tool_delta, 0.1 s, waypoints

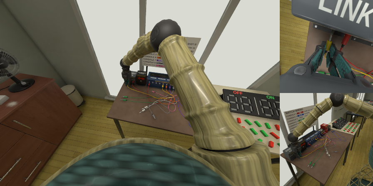R -123 644 715, 0 100 -1, 98 -1 -22, 12. Base. Camera 698, 0 74 67, 100 0 0

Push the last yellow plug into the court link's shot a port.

R514500500500500502488 B500500500
